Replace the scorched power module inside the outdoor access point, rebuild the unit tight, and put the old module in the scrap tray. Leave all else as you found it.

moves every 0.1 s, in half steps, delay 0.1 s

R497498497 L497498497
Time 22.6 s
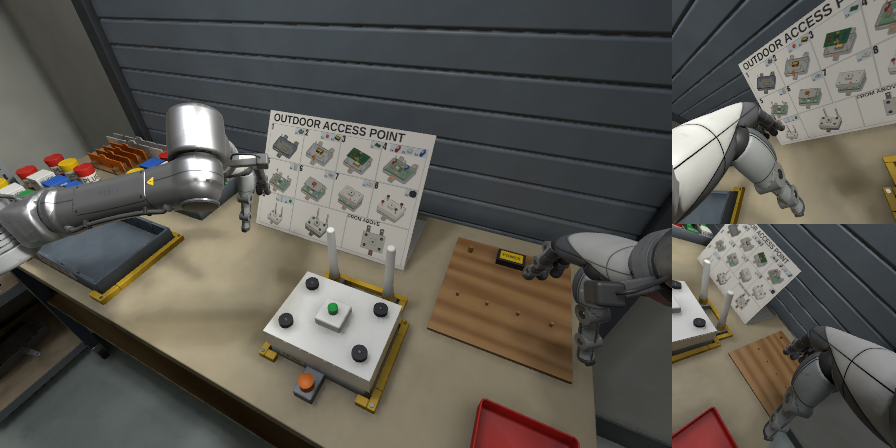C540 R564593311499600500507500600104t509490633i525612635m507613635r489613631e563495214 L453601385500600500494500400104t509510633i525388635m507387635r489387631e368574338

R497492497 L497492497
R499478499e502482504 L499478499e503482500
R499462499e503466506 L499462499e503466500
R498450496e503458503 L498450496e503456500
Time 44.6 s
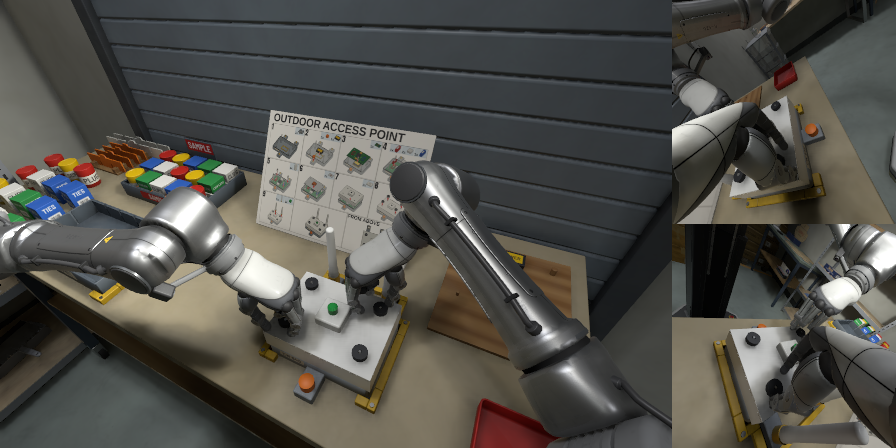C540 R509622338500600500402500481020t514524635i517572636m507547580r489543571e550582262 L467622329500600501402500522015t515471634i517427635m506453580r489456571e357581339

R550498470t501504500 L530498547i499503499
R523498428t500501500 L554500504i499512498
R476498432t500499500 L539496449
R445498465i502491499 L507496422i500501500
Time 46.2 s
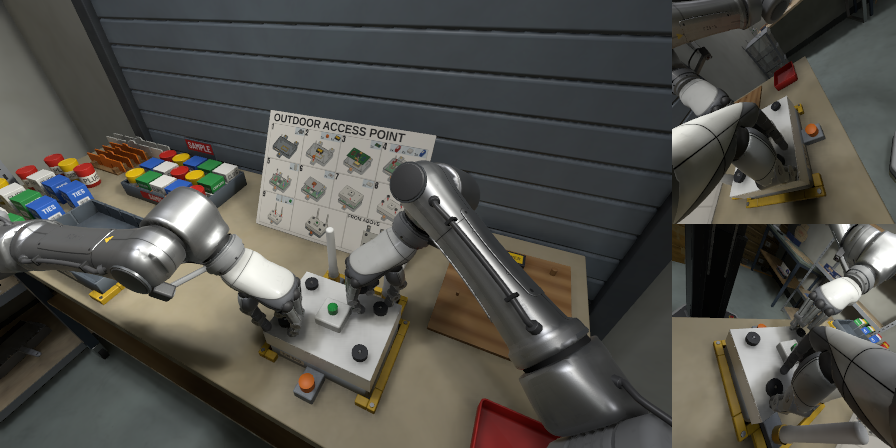C540 R509622338499600500402499481020t514524635i517572635m507547580r489543571e550582262 L467622329500600501402500522015t515471634i517427636m506453580r489456571e357581339

R548498471t501504500 L530498547i499503499
R523496428t500501500 L552500502t500501500i499513498
R476498432t500499500 L529496454i500505499
R448498465i502491499 L493496434i500501500
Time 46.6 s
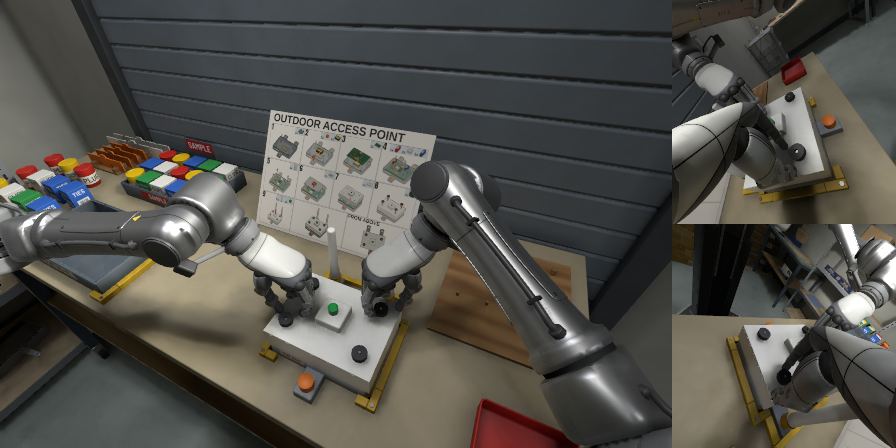C540 R515622332500600500402500481016t515530634i516577636m507547580r489543571e553581258 L473622335500600499402500522014t515471634i516428635m506453580r489456571e361579341

R454496526t500499500i500498500 L478498468
R485498566 L481500515t501494499
R504500545 L491500527t500498500
R514500497t501508499
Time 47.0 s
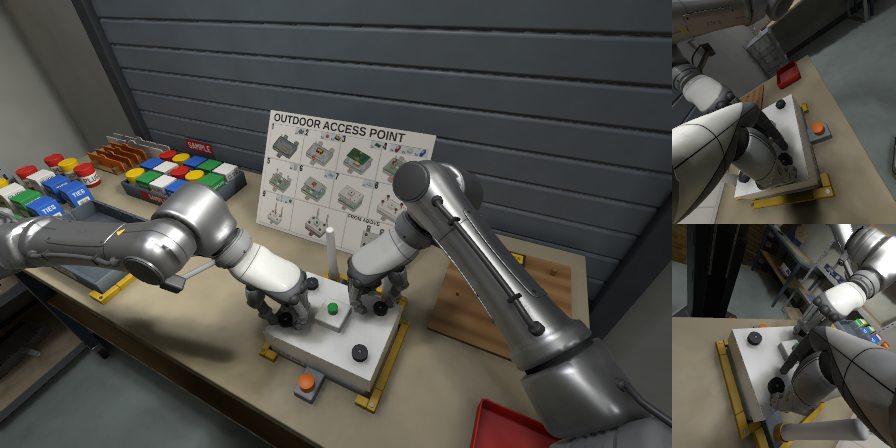C540 R510622338500600500402500481019t514525635i516572636m507547580r489543571e550582261 L471622331500600500402500522014t515471634i517428636m506453580r489456571e359580340

R513496477t501503500 L498496496
Rt500501500
hold
hold
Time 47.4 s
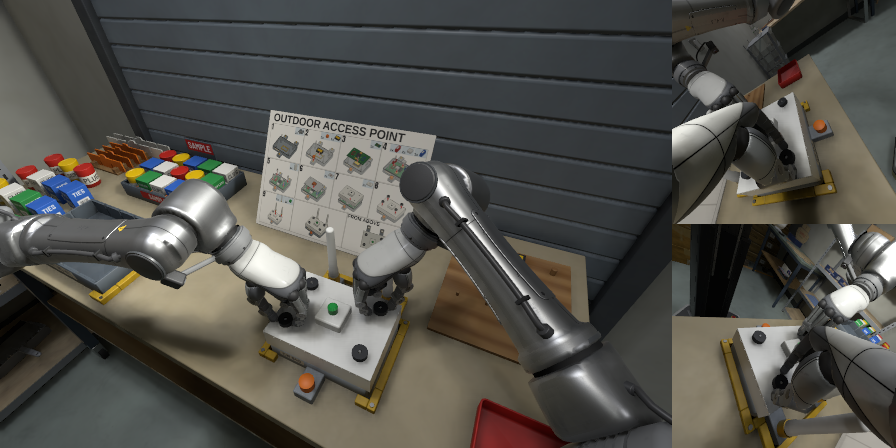C540 R512622335500600500402500480015t515529634i516572636m507547580r489543571e552582260 L471622332500600500402500522014t515471634i517428636m506453580r489456571e359580340

hold
hold
R496498513 L497498483
R495498528 L492498471
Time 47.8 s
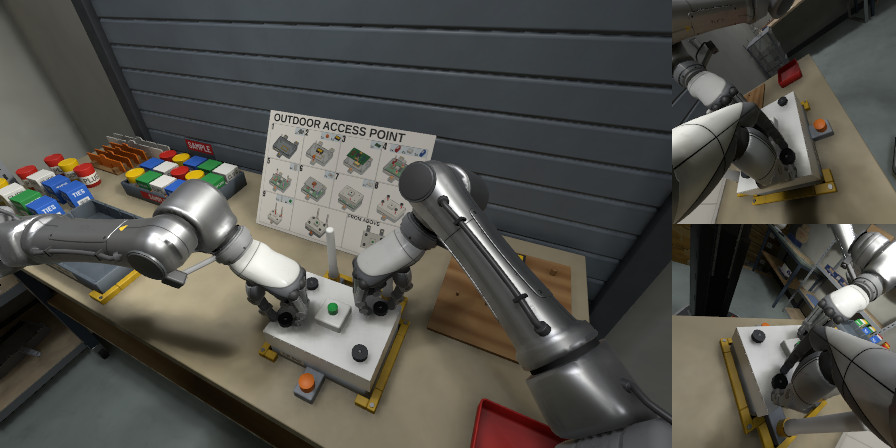C540 R512622336500600500402500480015t515529634i516572636m507547580r489543571e551582260 L470622332500600500402500522014t515471634i517428636m506453580r489456571e359580340

R511498529 L479500478
R527498515 L472498498
R526496469 L483498536
R510496430 L501498564
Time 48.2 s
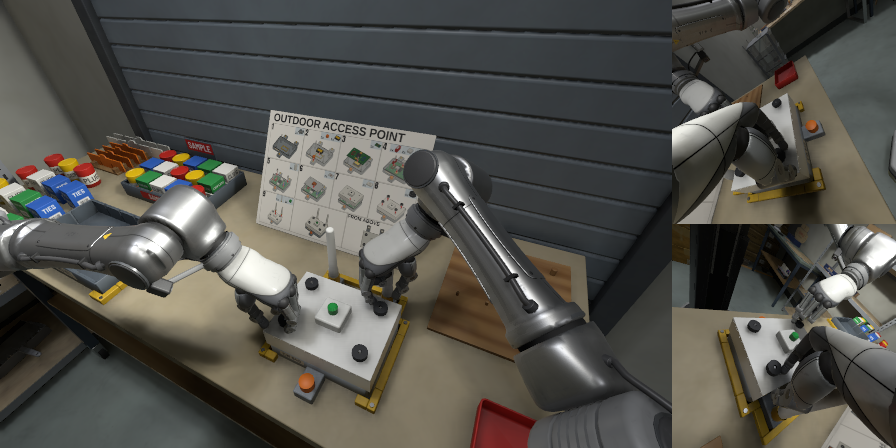C540 R515622340499600500402499480015t515529634i516573636m507547580r489543571e549581264 L467622330500600500402500522015t515471634i517426636m506453580r489456571e356581339

R476500432 L531498548
R447500469i502491498e501508490 L553500505i499512498
R449500529i501497499 L538500456
R476498567i500500499 L505500430i500501500
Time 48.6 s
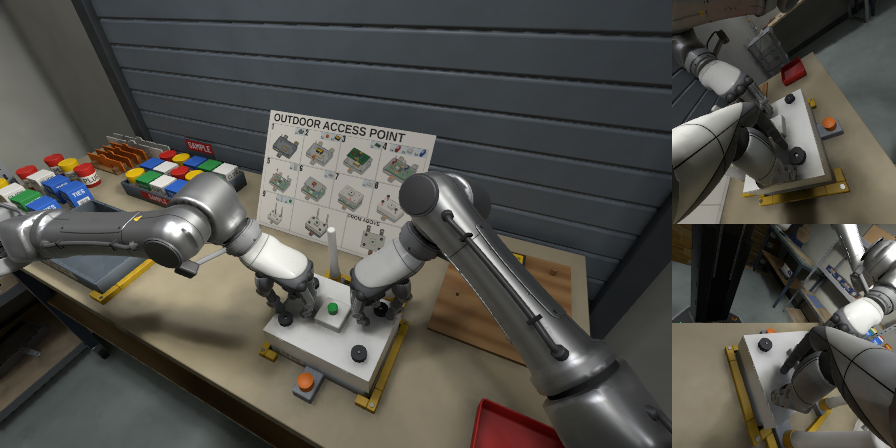C540 R509622331500600500402500481017t514526635i517572635m507547580r489543571e554583256 L474622335499600500402500522016t515473635i516428635m506453580r489456571e362579340

R511496562i499501500 L464500448
R548496525t501508499 L442498492t503486498i500499500
R548496469t500502500 L460498540t501494499
R521498427 L494498565t500499500
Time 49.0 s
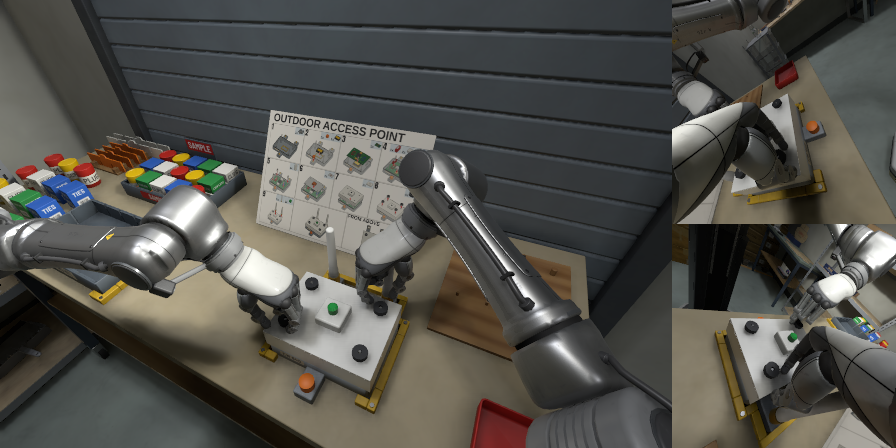C540 R514622340499600500402499480015t515529634i516573635m507547580r489543571e549580264 L467622330500600500402500522015t515471634i517426636m506453580r489456571e357581339

R479500434t500499500i501496500 L530498550t500501500
R445500474i502491499 L551500507i500512499
R446500529i501497500 L537500458t500501500i500504500
R476498567i500499500 L503500429i500501500e511512497
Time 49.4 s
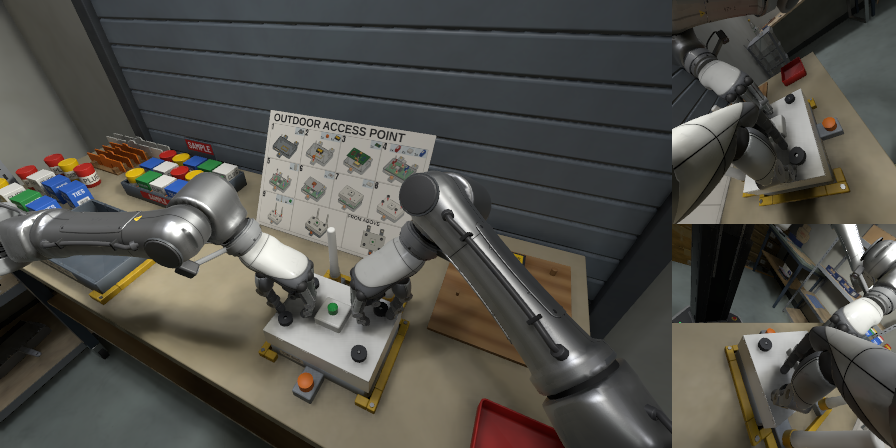C540 R509622331500600500402500481018t514525635i517572635m507547580r489543571e554583256 L474622335499600500402500522016t515472634i517428635m506453580r489456571e362579340

R514496562t501508499i499501500 L464498448
R548496525t502509499 L443498491t502487499
R548496469t501502500 L460498540
R520498429 L494498565t500499500
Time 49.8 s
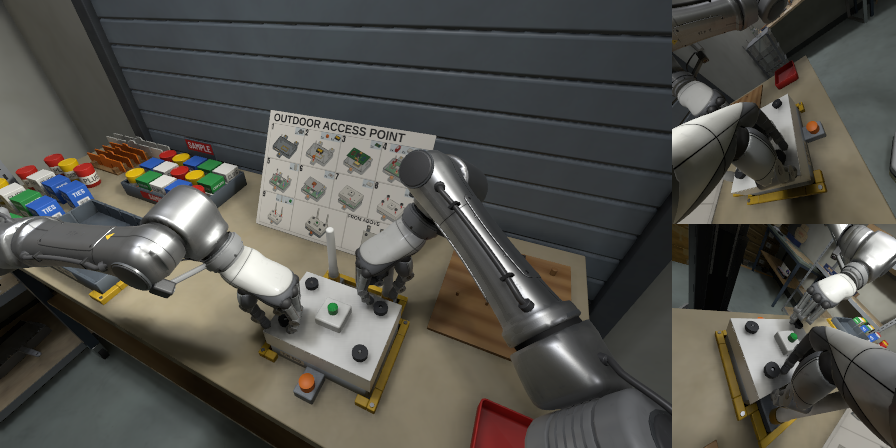C540 R514622340499600500402499480014t515529634i516573635m507547580r489543571e549581265 L467622330500600500402500522015t515471634i517427636m506453580r489456571e357580340

R479502434 L531498548
R447500472i502491499e501508493 L551500504i500511498
R447498530i501497500 L537500458i500503500
R474498569i500499500 L505498430
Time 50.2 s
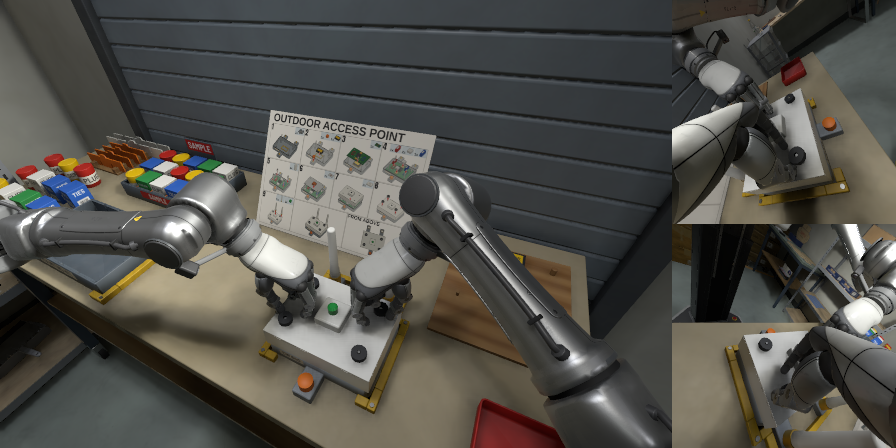C540 R509622331500600500402500480018t514526635i516572635m507547580r489543571e554583256 L474622335499600500402500522016t515472635i517428635m506453580r489456571e362578341

R512496563 L464500448i499499500
R549496524t502509499 L442498492t502487498
R550496467t501502499 L459498541t501495499
R521498427 L494498565t500499500
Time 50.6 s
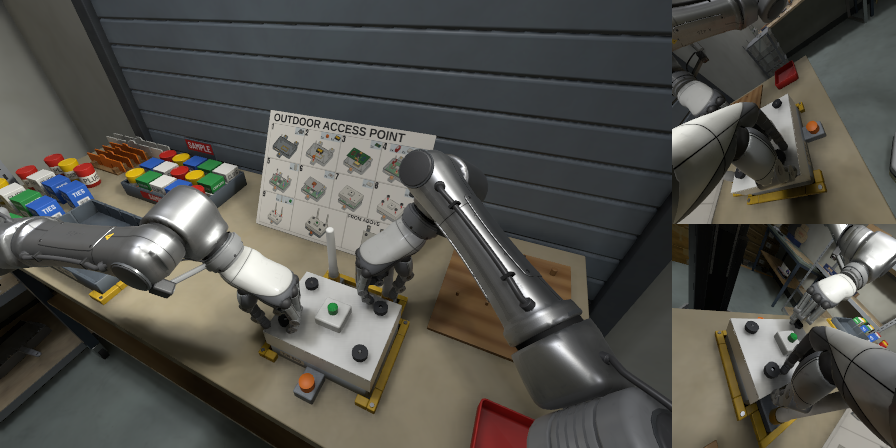C540 R514622340499600500402499480014t515529634i516572635m507547580r489543571e549580264 L467622330500600500402500522015t515471634i516427635m506453580r489456571e357580340

R478500436t500499500 L531498548
R445500474i502491499 L552500502t500501500i501511499
R447500530i501498500 L538500456i501504500
R476498567 L502498431i500501500
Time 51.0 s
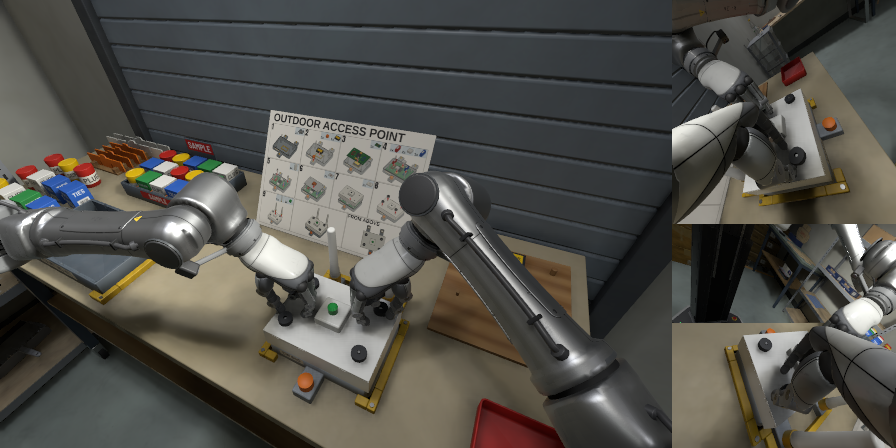C540 R509622331500600500402500480018t514526634i517572635m507547580r489543571e554583256 L475622335499600500402500522016t515473634i516427635m506453580r489456571e362578341

R512496563i499501500 L464500448
R548498525t501508499 L442500495t502486499
R548498469t500502500 L459498541t501495500
R523498428 L494496565t500499500
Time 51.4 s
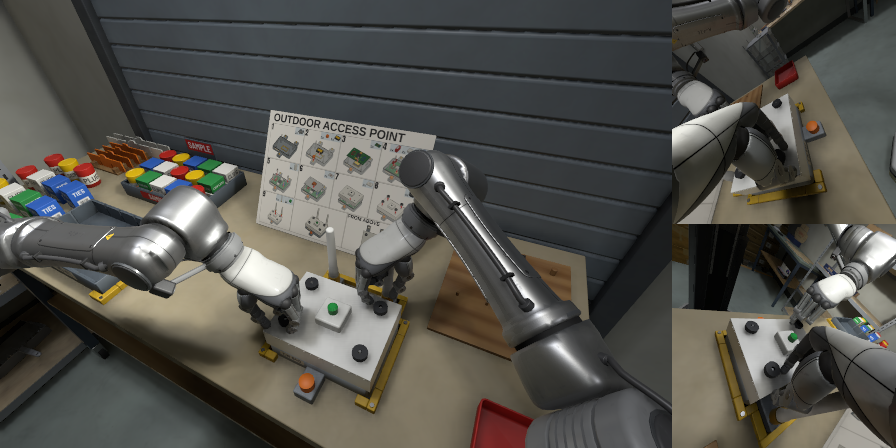C540 R514622340499600500402499480015t515529634i516573636m507547580r489543571e549581264 L467622330500600500402500522015t515471634i516426636m506453580r489456571e357580340

R479500437i501495499e525506455 L533498547
R445500474i502491499e501506493 L551500504i501512499
R454498529i501498500e475502539 L527500459t500501500i500504500
R485498563 L489498438i500501500
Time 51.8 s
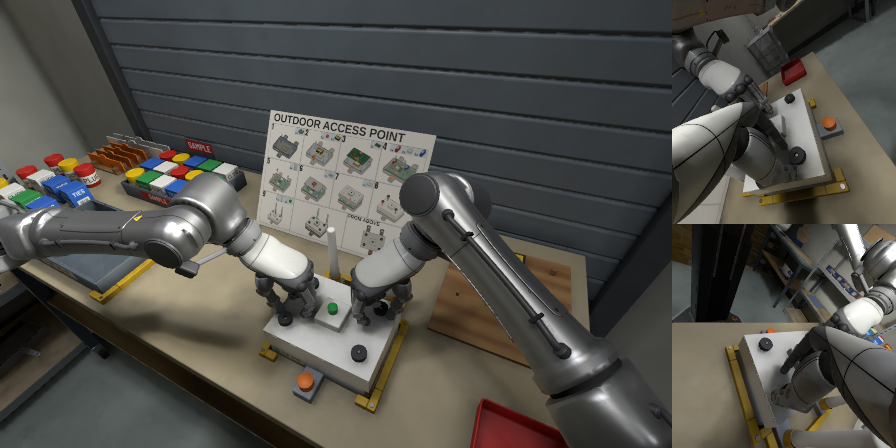C540 R510622331500600500402500480016t515527635i517572635m507547580r489543571e554582256 L474622335499600500402500522015t515472634i516428636m506453580r489456571e361578341

R503494538i499501500 L478494468i500499500
R514492491t501506499 L483492512t502492499
R516492477t500501500 L492494517t501498500
hold
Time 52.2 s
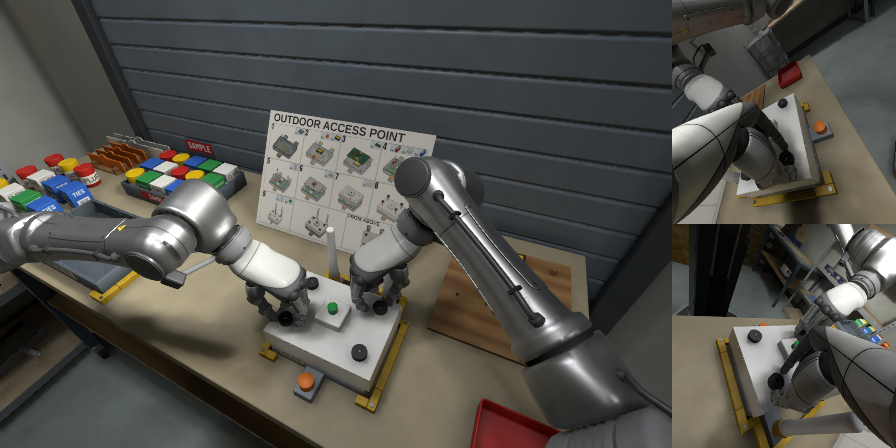C540 R511621336500600500402500480015t515529634i516573635m507547580r489543571e551581261 L471621332500600500402500522015t515471634i517428636m506453580r489456571e360578341

hold
hold
L497498500
hold
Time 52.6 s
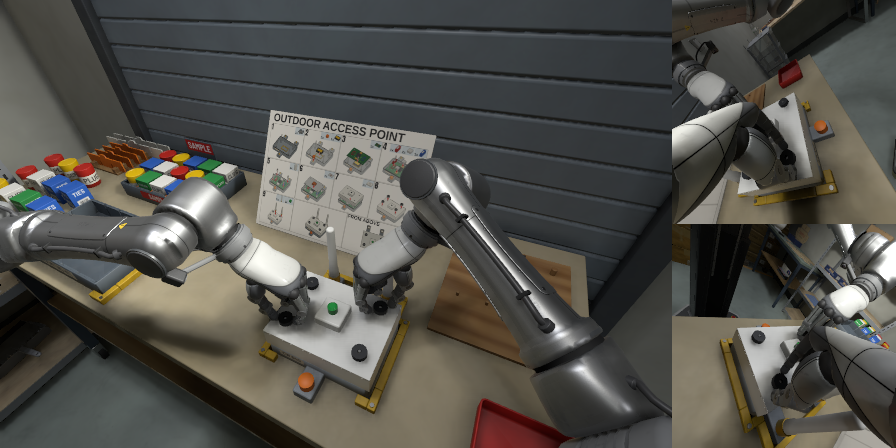C540 R512621336500600500402500480015t515529635i516573635m507547580r489543571e552581260 L471621332500600500402500522015t515471634i517427636m506453580r489456571e359578341

Rt501504500i500496500 Lt501496500i500504500
Rt501506500i500495500 Lt501495500i500506500
Ri500495500 Lt501495500
Rt500500499i501494500 Lt500499499i500502499
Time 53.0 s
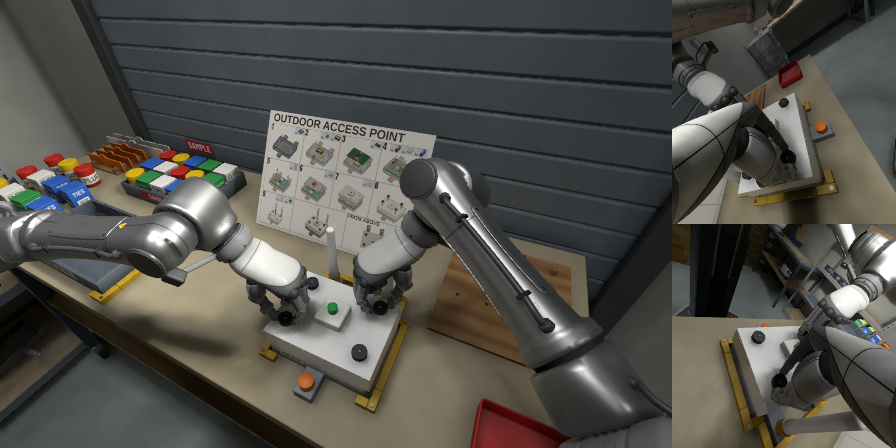C540 R512621336500600500402500480011t515531635i516570636m507547580r489543571e552581260 L471621332500600500402500522011t515469635i517430636m506453580r489456571e359578341

Rt501504499i501497499 Lt501493498i501507498m500500499r500500499
Rt501510497i501492497m500500498r500501498 Lt501488496i501512496m500500496r500500497
Rt502516496i502488496m500500496r500500497 Lt501484496i502515496
Rt502517496i502486496r500500497 Lt501485496m500500497r500500497
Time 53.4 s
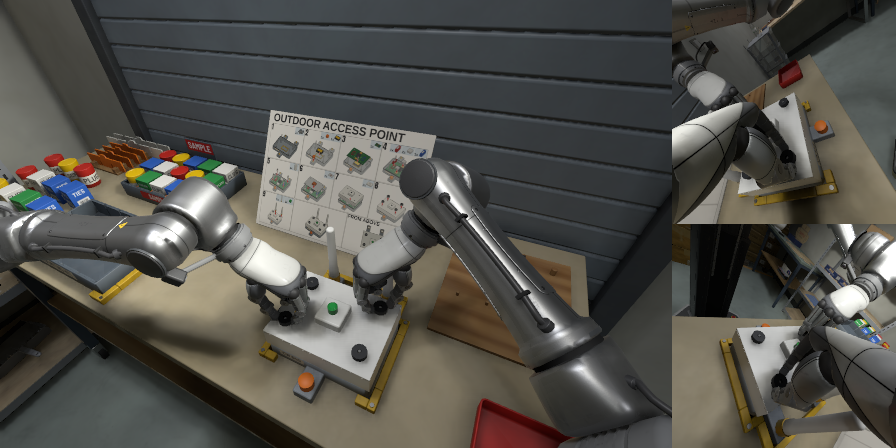C540 R512621336500600500402500480010t515532634i517568635m507547579r489544570e552581260 L471621332500600500402500522010t516468634i516432635m506452578r489456569e359578341

R497494497t502516496m500500497r500500497 L497496497t501486496m500500497r500500497
R497490497t502516496m500500497r500500497 L497492497t501486496m500500497r500500497
R497490497t502516496m500500497r500500497 L497490500t501486496m500500497r500500497
Rt502516495m500500497r500501497 Lt501486496i502514495m500500497r500499497
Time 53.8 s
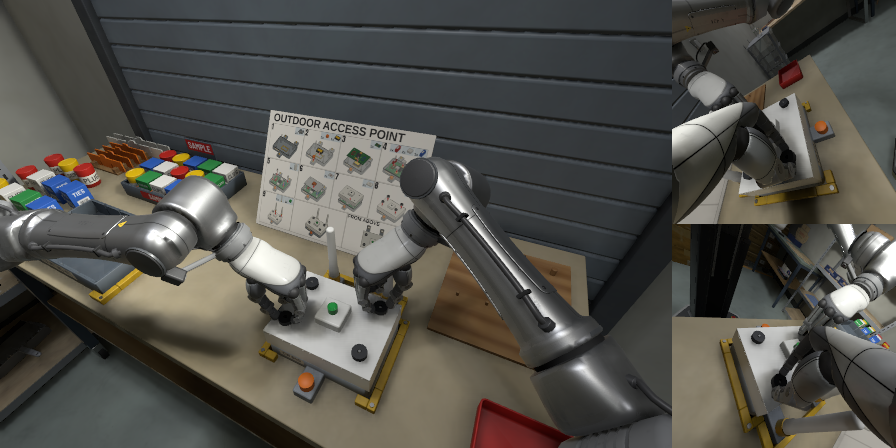C540 R512621336500600500402500480009t516533635i517568636m507547575r489543566e552581260 L471620332500600500402500522009t516468634i517432636m507452574r489456566e359578341

Rt502516495m500500497r500501497 L497496497t501486496m500500497r500499497
Rt502515495m500500497r500501497 Lt501486496m500500497r500499497
R499498499t502515495m500500497r500501497 Lt501486496m500500497
R497492500t502515496m500500497 L499492499t501486496m500500497r500499498
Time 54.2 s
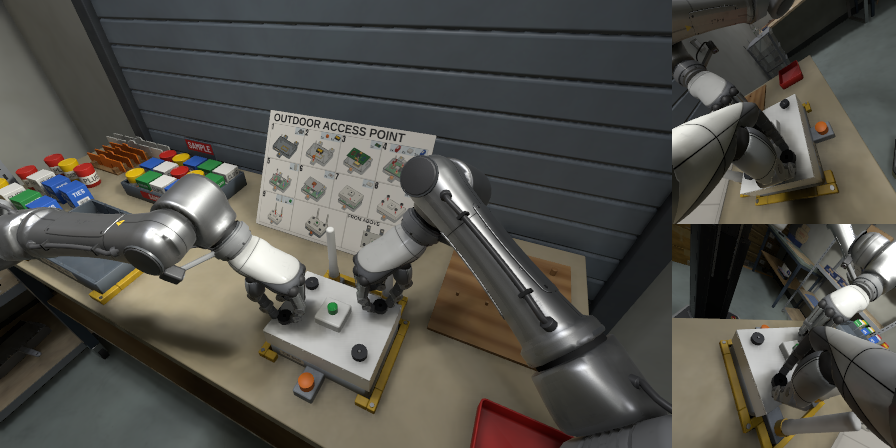C540 R512620336500600500402500480009t516533634i517568636m507547571r489545563e552580260 L471620332500600500402500522009t516468634i517432635m507452570r489455562e359577341

R499480499t501515496m500501498r500501498 L499482499t501486496m500499498
R505474494t501515496m500501498r500502499 L492474503t501486496r499498499
R518474487 L478472512t501486496
R540480477 L459480527t500486496
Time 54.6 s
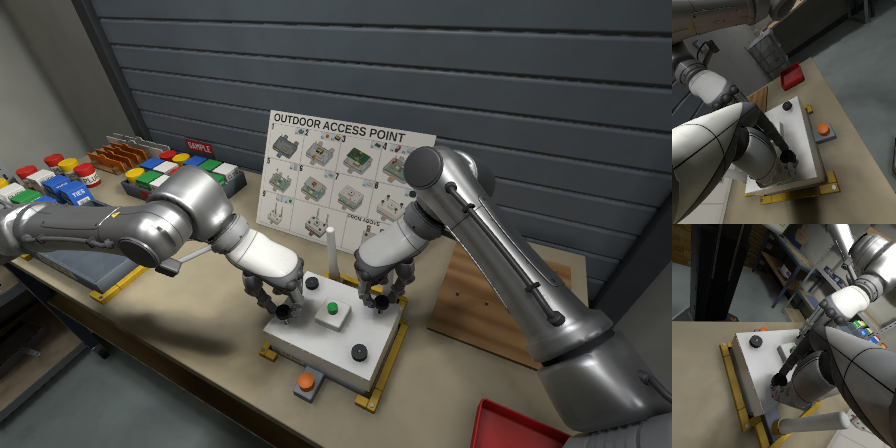C540 R513616335500600500402500480009t516533634i517568636m507548568r489547560e553579260 L470616333500600500402500522010t516468634i517432635m507451568r489453560e359575341

R562488465 L438490540t500486496
R572502461 L430502546t500486496
R572514461 L431514545t500486496
R556534470 L445534536t500486496
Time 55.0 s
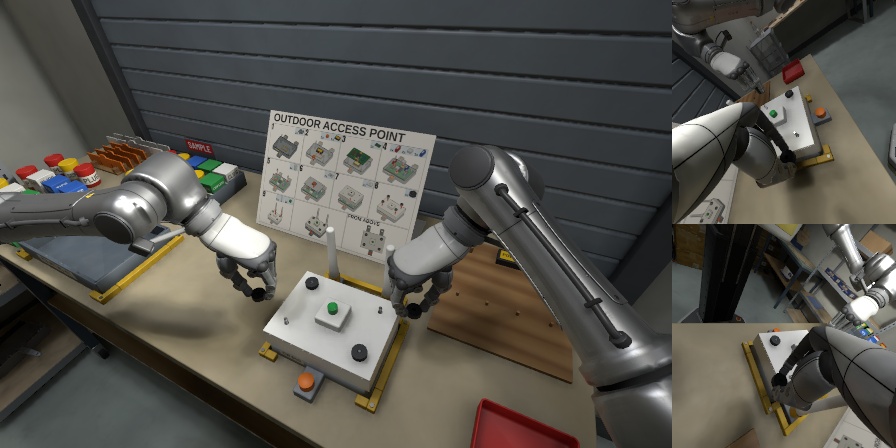C540 R527615328499600500402500480009t516533634i517568636m507548567r489547560e558577253 L457615342500600500402500522010t516468634i517432635m507451568r488453560e348572341

R532560480 L465562522t500486496e476520488
R514580491 L483578512t500486496
R503584497 L494584503t500486496
R499570499 L497572497t500486496
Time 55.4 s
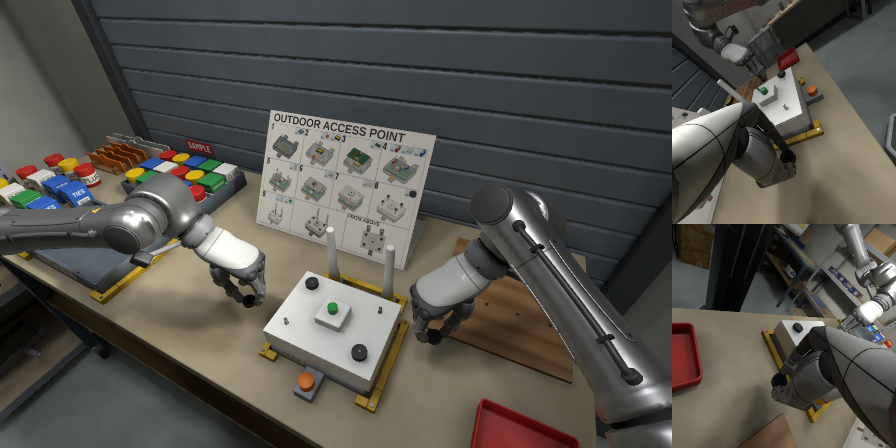C540 R533630325499600500402499480009t516533634i517568636m507548567r489547560e559581247 L451629347500600500402500522010t516468634i517432635m507451568r488453560e341576338

R497548497 L497548497t500486496
R497528497 L497530497t500486496
R497516497 L498518496t500486496
R499508499 L499510499t500486496
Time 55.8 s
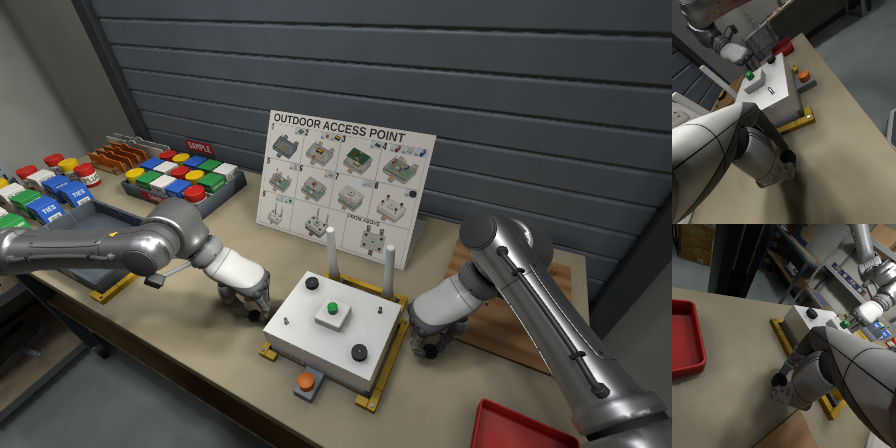C540 R533640325499600500402499480009t516533634i517568636m507548567r489547560e556586247 L451640347500600500402500522010t516468634i517432635m507451568r488453560e341583336

R499502499 Lt500486496
L499498499t500486496
Lt500486496
Lt500486496
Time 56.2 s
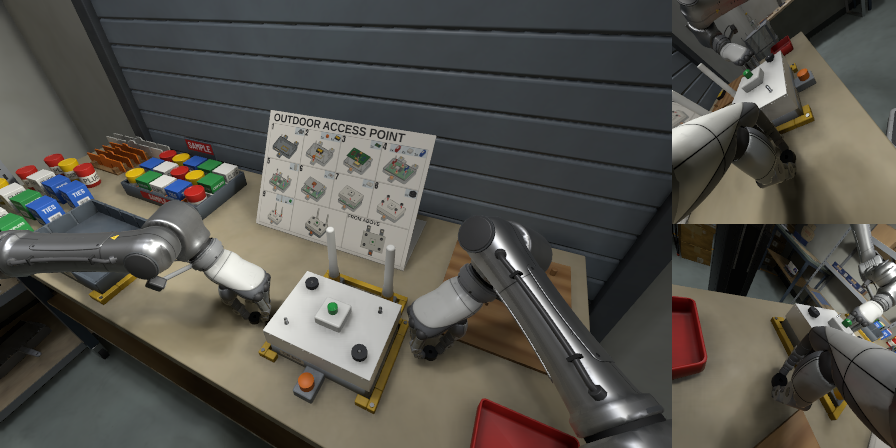C540 R533641325500600500402500480009t516533634i517568636m507548567r489547560e556587247 L451641347500600500402500522010t516468634i517432635m507451568r488453560e341584336

Rt501507498i501493498 Lt500493498i501507498
Rt500499500i500499500 Lt500499500i500501500
Ri500501500 Lt500501500i500499500
hold
Rt500500499i500501500 Lt500501500i500499500
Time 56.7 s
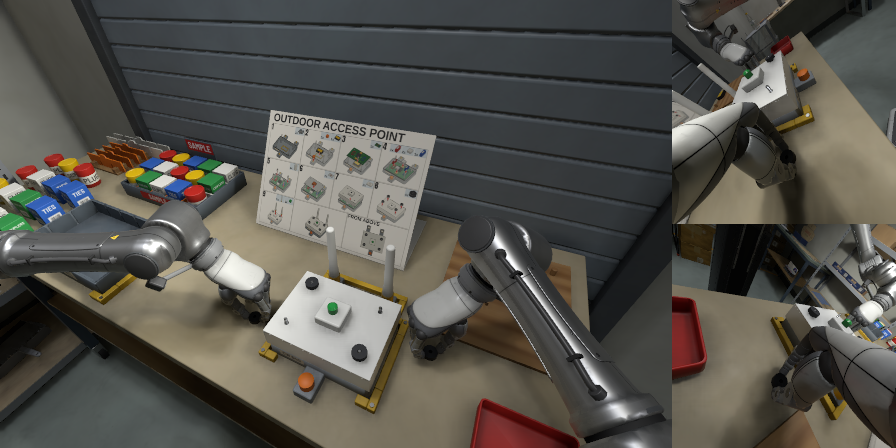C540 R533641325500600500402500480012t515531634i517569636m507548567r489547560e556587247 L451640347500600500402500522012t515469634i516431636m507451568r488453560e341584336

Rt500499500i500501500
Rt499495500i500505500m500500501 Lt499505500i500495500m500500501
Rt499492500i500508499m500499506r500498505 Lt499508500i500492500m500499504r500502505
Ri500508500m500498508 Lt499506500m500501507r501503507
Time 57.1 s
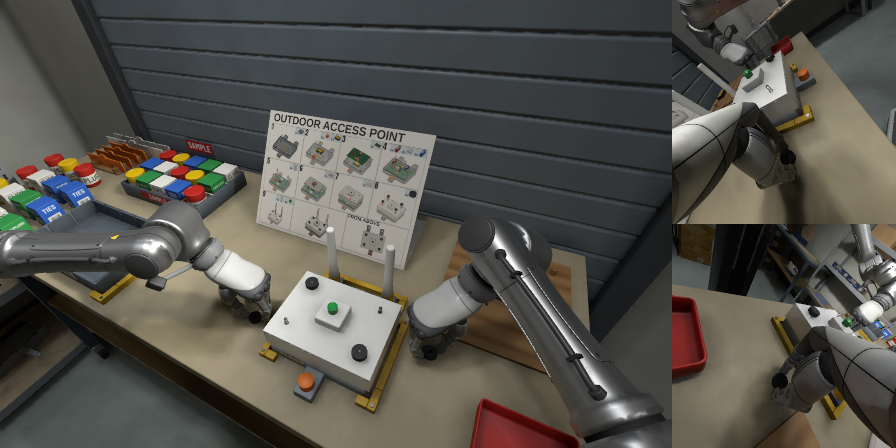C540 R533641325500600500402500480014t515530634i517571636m507548568r489547560e556587247 L451640347500600500402500522014t515471634i516429636m507451568r488453560e341584336

Rm499498508r500499506 Lm500500506r501503507
Rm499500506r500499506 Lm500501506r500501506
Rm499501504 Lm500502504
Rm500500502r500498504 Lm500501504r500500503
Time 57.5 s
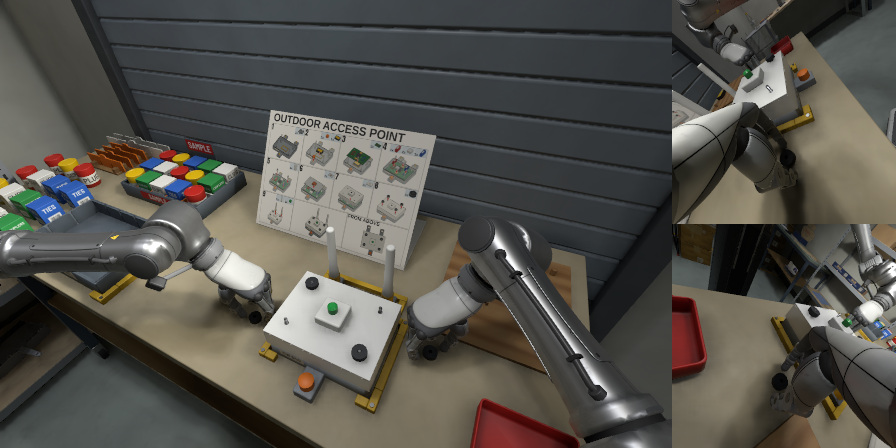C540 R533641325500600500402500480023t514523634i517579636m507546577r489545567e556587247 L451640347500600500402500522024t514477634i516421636m507452575r489456568e341584336

Rm500500502r500499502
Lm500500502
hold
R499490499 L499492499m500500501
R499478499 L499480499
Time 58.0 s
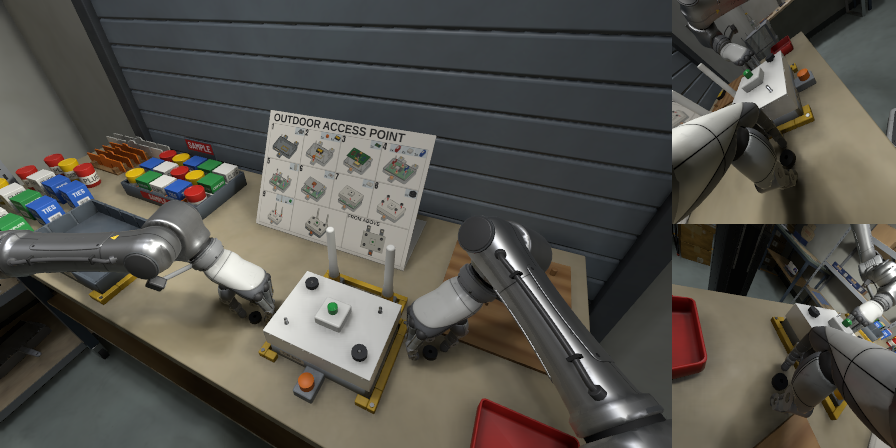C540 R533641325500600500402500480024t514523634i517579636m507547580r489543571e556587247 L451640347500600500402500522023t514477634i517421636m507453580r489456571e341584336

R499462499500508500500 L499466499500506500500
R497444497500520500500e517474488 L497450497500520500500
R497432497500530500500 L497440497500530500500
R500426497500536500500 L500438497500534500500
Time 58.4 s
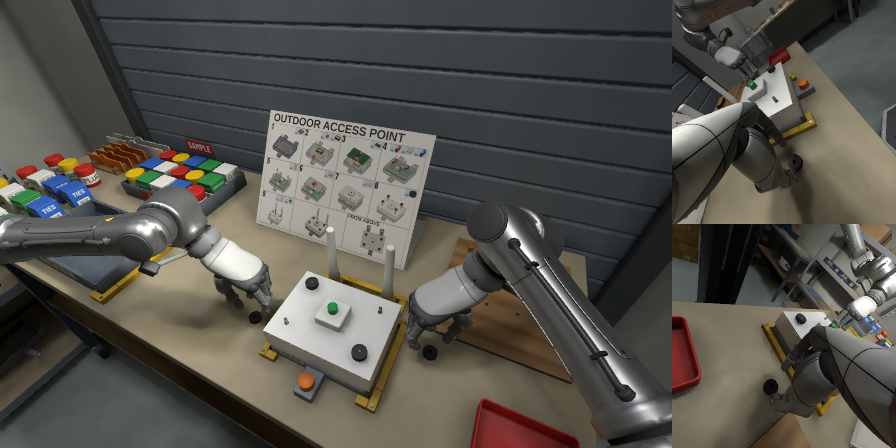C540 R533631325500600500400500490024t514523634i517579636m507547580r489543571e559584245 L451632347500600500405500531023t514477634i517421636m507453580r489456571e342579337

R497428497500536500500 L500438497500534500500
R490434496500536500500 L500436500500536500500
R477448492501536501500 L504444501499536501500
R461466489501536501500 L514454502499534501500
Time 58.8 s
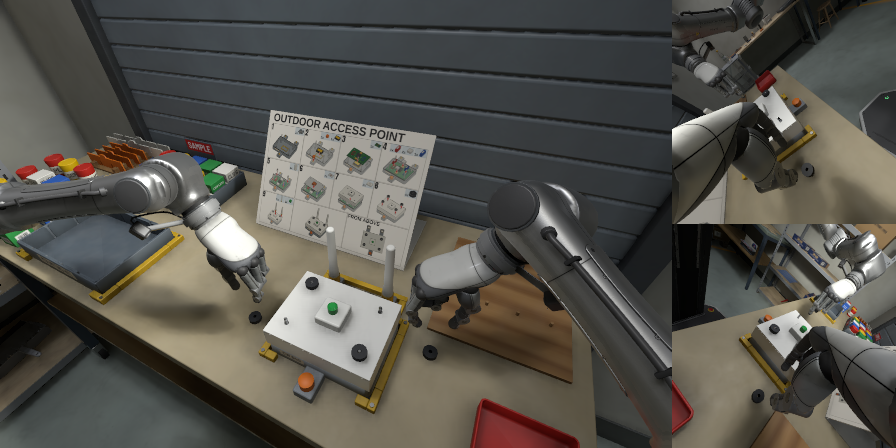C540 R532617324501600500402501518024t514523634i517579636m507547580r489543571e563578239 L451619347500600501416500555023t514477634i517421636m507453580r489456571e346570341

R444482484500536503500 L528468505500534500500
R436492481501536501500 L541480506500536500500
R431498480500536500500 L550490508500536500500
R430498478500536500500 L555496508500534500500
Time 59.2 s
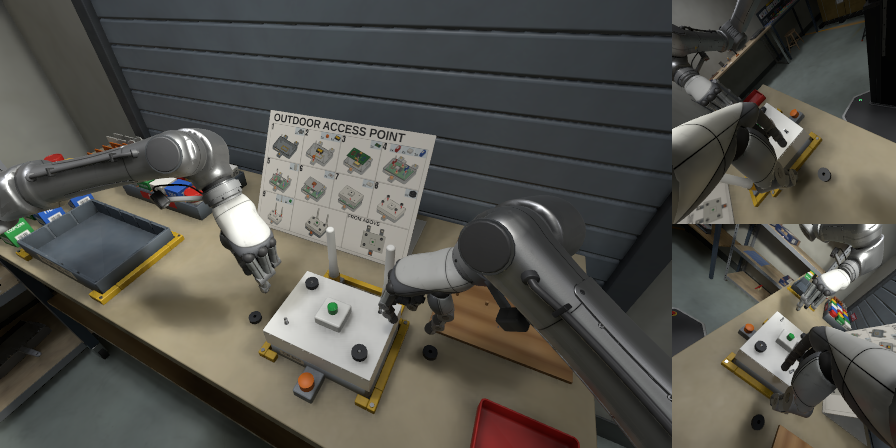C540 R520613321501600500410501544024t514523634i517579636m507547580r489543571e566578230 L458613348500600500434500575023t514477634i517421636m507453580r489456571e358566344

R427498479501536501500 L557498509501534501500
R430498478501536501500 L557498509501534501500
R440498482500530503500 L557498509500534500500
R457498487500520503500 L557498509501534499500
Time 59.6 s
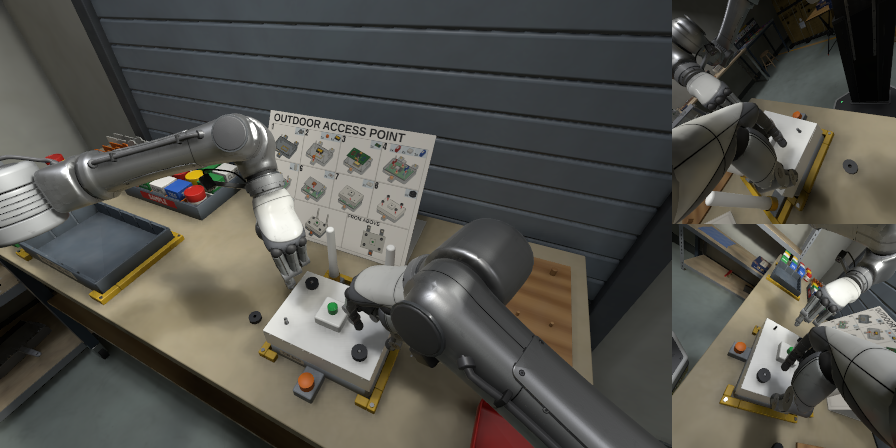C540 R506613317501600500425501566024t514523634i517579636m507547580r489543571e565581226 L471613350500600500456500590023t514477634i517421636m507453580r489456571e380564343

R474498492500512500500 L547498508503530500500
R487498496 L531498505503520500500
L517498502503512500500
hold
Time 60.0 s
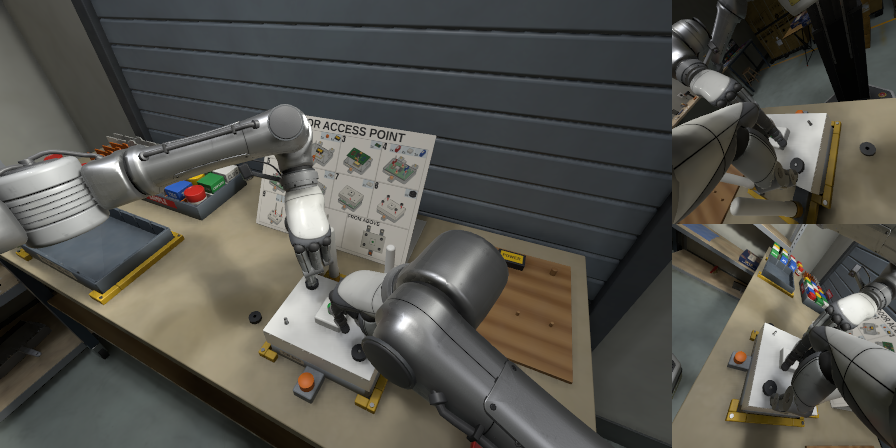C540 R501613316500600500431500572024t514523634i517579636m507547580r489543571e564584227 L481613352500600500474500597023t514477634i517421636m507453580r489456571e400561339

hold
hold
hold
hold
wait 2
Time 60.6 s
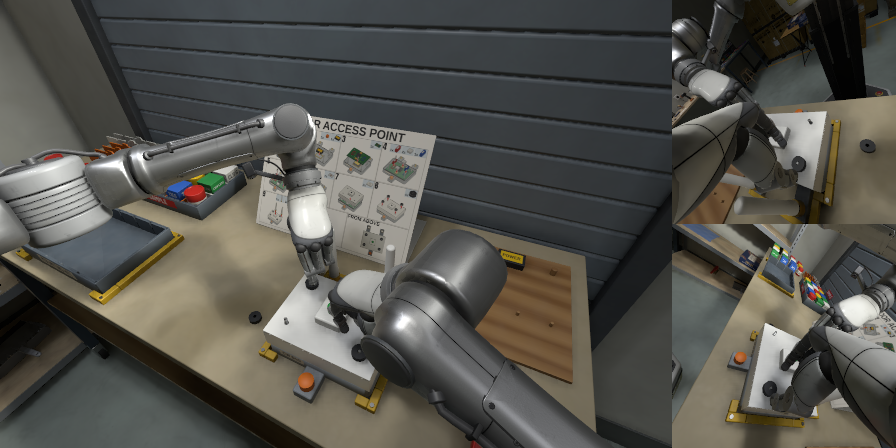C540 R501613316500600500430500572024t514523634i517579636m507547580r489543571e564584227 L481613352500600500475499597023t514477634i517421636m507453580r489456571e402560338

R499506499 L496506499
R499518499 L497516497
R499530499 L497528497499498499500e510510495
R497536497501500501500 L497534497
